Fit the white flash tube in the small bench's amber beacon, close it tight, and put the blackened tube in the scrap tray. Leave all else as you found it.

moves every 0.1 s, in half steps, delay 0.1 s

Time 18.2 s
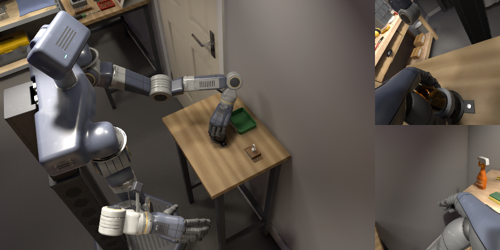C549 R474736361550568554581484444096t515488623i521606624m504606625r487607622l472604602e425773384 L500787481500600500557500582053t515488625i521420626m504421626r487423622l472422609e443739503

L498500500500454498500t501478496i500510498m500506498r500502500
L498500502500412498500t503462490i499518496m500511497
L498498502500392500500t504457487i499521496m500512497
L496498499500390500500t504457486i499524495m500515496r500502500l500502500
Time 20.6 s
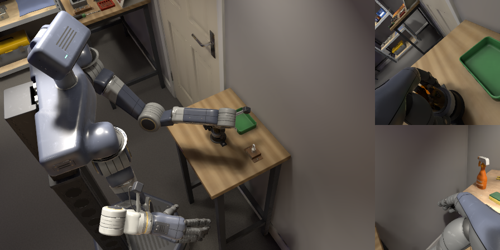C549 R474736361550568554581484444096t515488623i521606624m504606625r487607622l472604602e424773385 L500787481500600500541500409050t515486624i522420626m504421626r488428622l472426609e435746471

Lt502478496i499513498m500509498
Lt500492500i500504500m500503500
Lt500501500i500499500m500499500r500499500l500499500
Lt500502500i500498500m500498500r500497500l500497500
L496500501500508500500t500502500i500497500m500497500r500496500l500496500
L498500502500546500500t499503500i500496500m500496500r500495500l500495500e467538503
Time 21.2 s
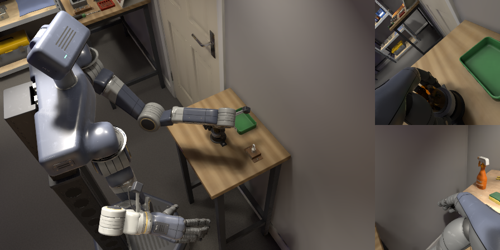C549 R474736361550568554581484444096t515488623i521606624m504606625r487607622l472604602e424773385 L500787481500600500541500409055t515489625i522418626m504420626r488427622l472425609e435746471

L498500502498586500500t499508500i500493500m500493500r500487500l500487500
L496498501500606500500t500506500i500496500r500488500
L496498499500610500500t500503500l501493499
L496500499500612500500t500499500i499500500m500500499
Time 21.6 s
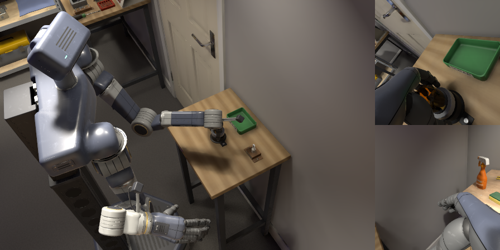C549 R474736361550568554581484444096t515488623i521606624m504606625r487607622l472604602e425773384 L500787481500600500488500401067t515495625i522412626m504413626r487415622l472411609e424758475

L498500502500612500500
L498498502500610500500
L498498502500610498500
L498498502498610498500
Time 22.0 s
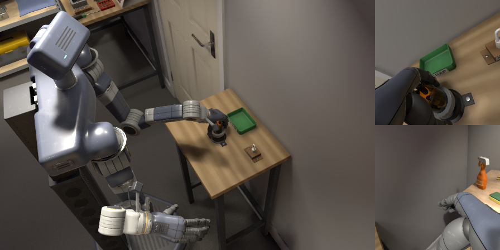C549 R474736361550568554581484444096t515488623i521606624m504606625r487607622l472604602e425773384 L500787481499600500418499443067t515494625i521412626m504413625r487412622l473411609e409768486

L498498502498610500500
L500498502500610500500
L500500502500610500500
L500500502498610500500
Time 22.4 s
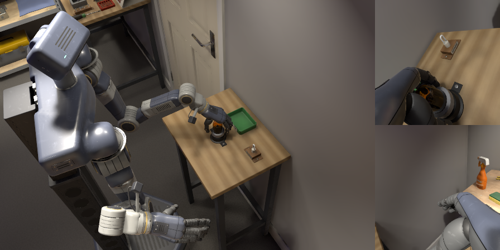C549 R474736361550568554581484444096t515488623i521606624m504606625r487607622l472604602e425773384 L499787481500600500403499523067t515494625i521412626m504413625r487412622l473411609e406770492

L500498502498612500500
L498498502498612500500
L498498502498610500500
L498496502500610500500
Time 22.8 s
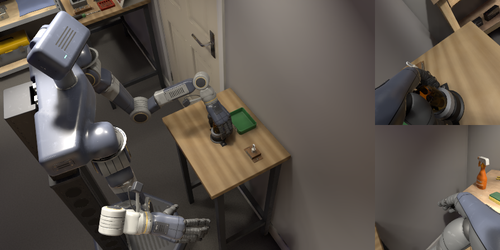C549 R474736361550568554581484444096t515488623i521606624m504606625r487607622l472604602e425773384 L500787481500600500452500588067t515494625i521412626m504413625r487412622l473411609e419763499

L498496502500608500500
L498496502500596500500
L498498502500578500500
L498498502500556500500
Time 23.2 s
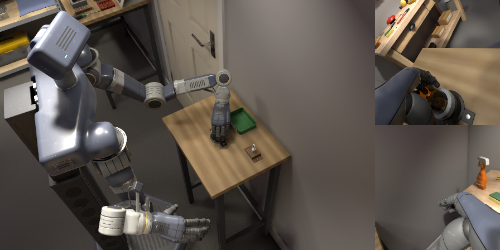C549 R474736361550568553581484444096t515488623i521606624m504606625r487607622l472604602e425773384 L500787481500600500528500596067t515494625i521412626m504413625r487412622l473411609e437748504

L496498501500538500500
L496498501500520500500
hold
hold
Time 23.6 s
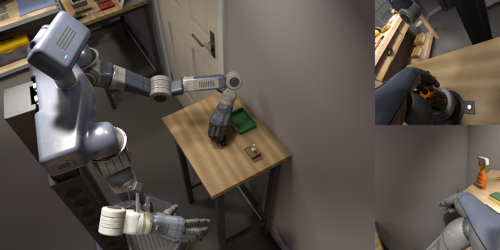C549 R474736361550568554581484444096t515488623i521606624m504606625r487607622l472604602e425773384 L500787481500600500557500582067t515494625i521412626m504413625r487412622l473411609e443739503

Lt500497500i500503500m500504500r500504500l500502500
Lt500489500i500511500m500512500r500512500l500510500
Lm500512500r500512500
L498500500500492500500t500490500i500509500m500505500r500505500
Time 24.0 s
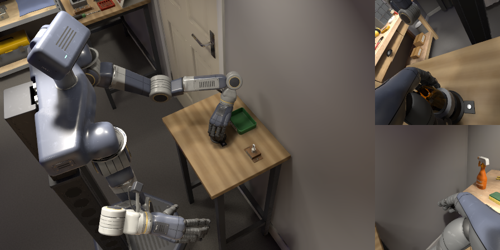C549 R474736361550568554581484444096t515488623i521606624m504606625r487607622l472604602e425773384 L500787481500600500556500583054t515488625i521419626m504420625r487420622l473419611e443739503

L498500500500454498500t500494499i500503499r500503500l499502499
L498500502500412498500t502477496i500510498m500506498
L498500502498392500500t503462490i499519496m500510497
L498500502498390500500t504458488i499522496m501512497
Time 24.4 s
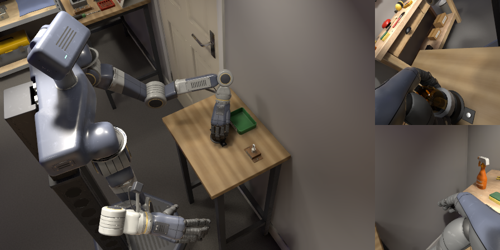C549 R474736361550568554581484444096t515488623i521606624m504606625r487607622l472604602e425773384 L500787481500600500516500599051t515486624i522420625m504421625r488425622l472423609e436748504

L498498500500390500500t504458487i499525495m501515497r500502500l500502500
L498498500500390500500r500503500l500503500e419558463
L498500500500390500500
L498500500500390500500t504462488i498524495
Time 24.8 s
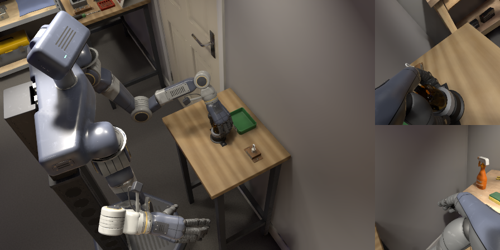C549 R474736361550568553581484444096t515488623i521606624m504606625r487607622l472604602e425773384 L500787481500600500430500571049t514485624i522420625m504421626r488427622l472426609e414766497

L498500500500390500500t504466491i498522496m501514497
L498500500500390500500t504470493i498519497m501513497
L498500500500390500500t503472494i498518497
L498500500500388500500t503474494m500512497
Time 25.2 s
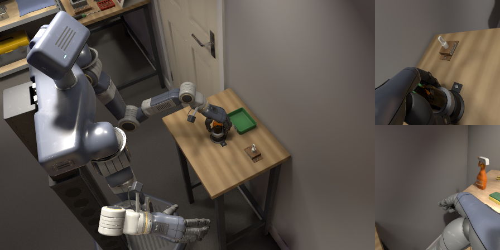C549 R474736361550568554581484444096t515488623i521606624m504606625r487607622l472604602e425773384 L500787481500600500400500507050t515485624i522420626m504420626r488428622l472426609e405770492

L498500500500388500500t502476495i498517497
L498500502500390502500
L498500502500390502500t503472494i499519497
L498498502500388500500t503468492i499520496m501513497
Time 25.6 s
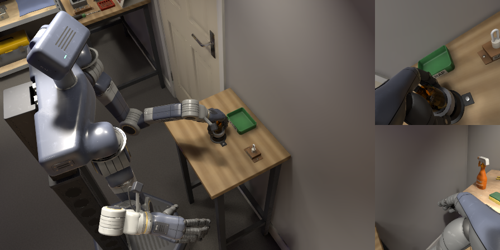C549 R474736361550568554581484444096t515488623i521606624m504606625r487607622l472604602e425773384 L500787481500600499428500431050t516486624i521420625m503421625r488428622l472426609e409768485

L496498501500388500500t503466491i499521496
L498498502500390500500t502465491i499522496m501513497
L498498502500390500500
L496498501500396500500
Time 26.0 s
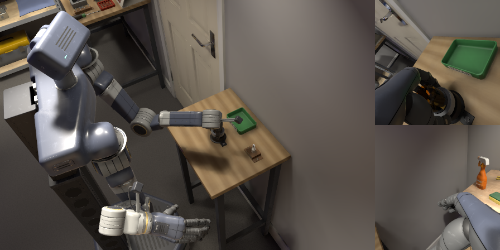C549 R474736361550568554581484444096t515488623i521606624m504606625r487607622l472604602e425773385 L500787481501600500514500401050t516485624i521420625m503421625r488428622l472426609e429753472

L496498501500436500500t502466491i499521496
L496498501500478500500t502468492i499520496
Lt502469492m501512497
hold
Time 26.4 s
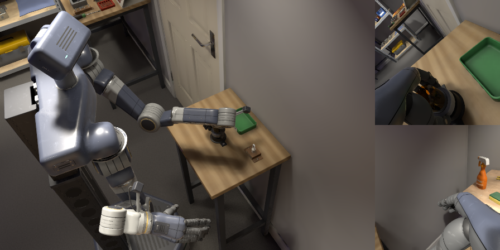C549 R474736361550568553581484444096t515488623i521606624m504606625r487607622l472604602e425773384 L500786481500600500541500409050t516486624i522420625m504421625r488428622l472426609e435746470

Lt501476495i498514498m501509498
Lt500492499i499505499m500503499
Lt500501500i500499500m500499500r500499500l500499500
Lt500502500i500498500m500498500r500497500l500497500
L496498501500508500500t500503500i500497500m500497500r500496500l500496500
L498500502500546500500t500503500i500496500m500496500r500495500l500495500
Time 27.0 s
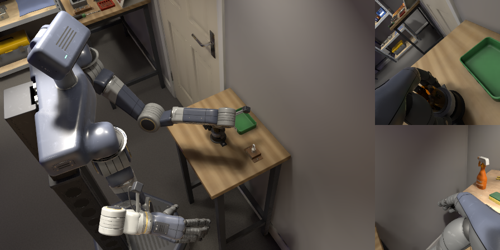C549 R474736361550568554581484444096t515488623i521606624m504606625r487607622l472604602e425773384 L500786481500600500541500409055t516489624i522418625m504419625r488426622l472424609e434746470

L498500502500588500500t499509500i500492500m500493500r500487500l500487500
L496500501500608500500t499506500i499496500m500495500
L498500502500610500500t499502500
L498500500500610500500
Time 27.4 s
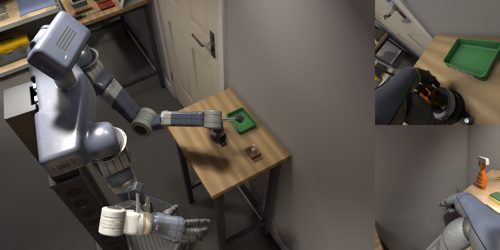C549 R474736361550568554581484444096t515488623i521606624m504606625r487607622l472604602e425773384 L500787481500600500487500401068t515495625i522412625m504413625r487415622l472411609e424758475

L498498500500612500500
L498498502500612500500
L498498502500610500500
L498498502500610500500
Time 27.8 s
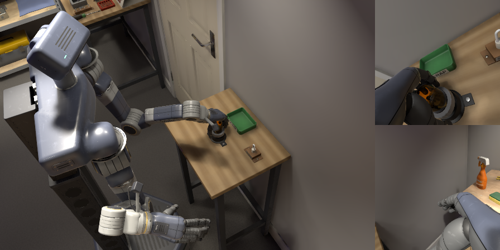C549 R474736361550568554581484444096t515488623i521606624m504606625r487607622l472604602e425773384 L500787481499600500412499452067t515494625i521412625m504413625r487412622l472410609e407769488

L498500502498610500500
L498500502498610500500
L500500502498610500500
L500498502498610500500e553478522
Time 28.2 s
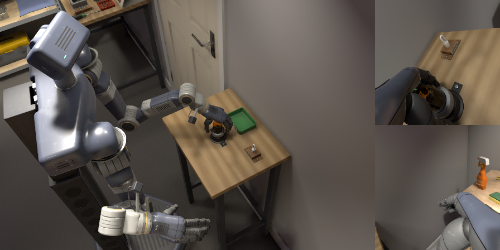C549 R474736361550568554581484444096t515488623i521606624m504606625r487607622l472604602e425773384 L499787481500600501405499533067t515494625i521412625m504413625r487412622l472410609e408769494

L500498502498610500500
L498498502498612500500
L498498502500612500500
L498496502500610500500
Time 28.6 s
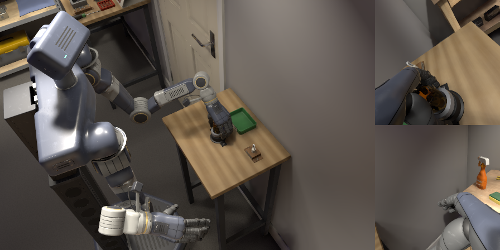C549 R474736361550568554581484444096t515488623i521606624m504606625r487607622l472604602e425773384 L500787481500600500452500587067t515494625i521412625m504413625r487412622l472410609e419763499

L498496502500608500500
L498498502498594500500
L498498502498578500500
L498498502500558500500
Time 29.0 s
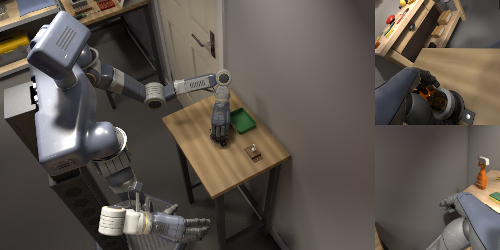C549 R474736361550568553581484444096t515488623i521606624m504606625r487607622l472604602e425773384 L500787481500600500528500596067t515494625i521412625m504413625r487412622l472410609e437748503

L498498502500538498500
L496498501500518498500
L496500501500506500500
L498500502
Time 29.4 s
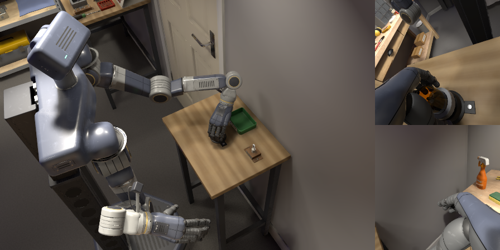C549 R474736361550568554581484444096t515488623i521606624m504606625r487607622l472604602e425773384 L500786481500600500556500583067t515494625i521412625m504413625r487412622l472410609e443740502

hold
hold
Lt500496500i500504500m500504500r500504500l500503500
Lt500488500i500512500m500512500r500512500l500511500
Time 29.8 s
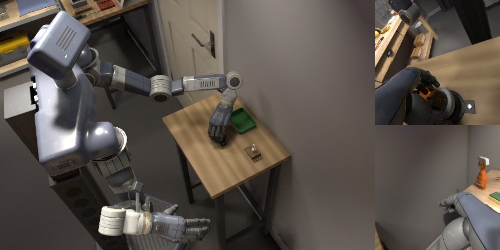C549 R474736361550568554581484444096t515488623i521606624m504606625r487607622l472604602e425773384 L500787481500600500557500582065t515494625i521413625m504413625r488413622l472411609e443739502

Lt500488500i500512500m500512500l500511500
L498498502500492500500t500497500i500502500m500501500r500505500l500505500
L498498500500454500500t501482498i500507499m500501499
L498498500500412498500t503466492i499515497m501506497
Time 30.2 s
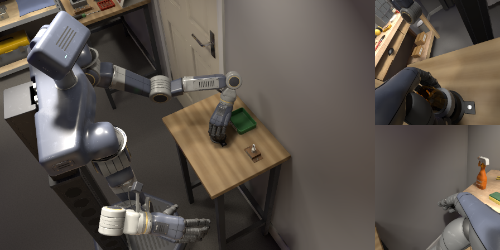C549 R474736361550568554581484444096t515488623i521606624m504606625r487607622l472604602e425773384 L500786481500600500551500586054t514488625i521419626m504420626r487423622l472421610e443740502

L496498501500392500500t504458487i499521496m501510497
L494498499500390500500t505460488
L494498497500390500500t506459486i499526494m500515497r500505500l500504500
L496498497500388500500
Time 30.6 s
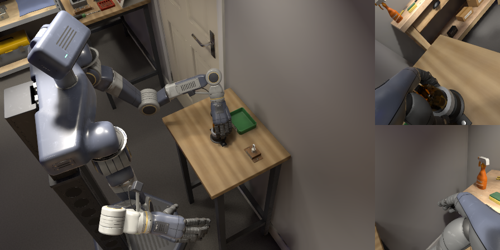C549 R474736362550568553581484444096t515488623i521606624m504606625r487607622l472604602e425773384 L500787482500600500475500597050t513484624i521419625m504420625r487423622l472421610e427757502

L496498497500388500500t507461487i499526495
L496496497500390498500t506463488i499524495m501514497
L498496498500390498500t505466490i499522496m501513497
L498496498500390500500t504469492i499520497m501512498
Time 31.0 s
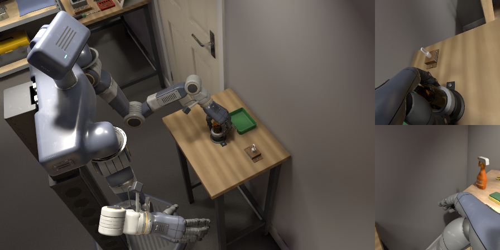C549 R474736361550568553581484444096t515488623i521606624m504606625r487607622l472604602e425773384 L500786482500600500411500546050t515484624i521419625m503420625r487427622l472424610e410768496

L498496498500390500500t504471493m501511498
L498496498502390500500t503472494
L498496498502390500500t503473494m501510498e524488459
L500496498502388500500i500519497
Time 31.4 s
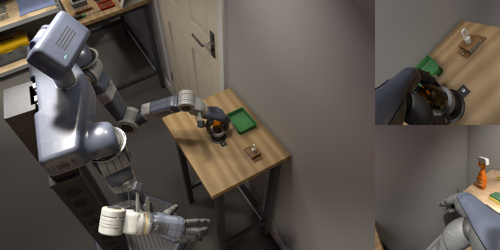C549 R474736361550568553581484444096t515488623i521606624m504606625r487607622l472604602e425773384 L499786482500600499410499456050t516485624i521419625m504421625r487427622l472424610e407769487

L500496498502388500500
L500494500502390500500t503469493i499520497m500510498
L500494500500390500500t503467492
L500494500500390500500m500510498
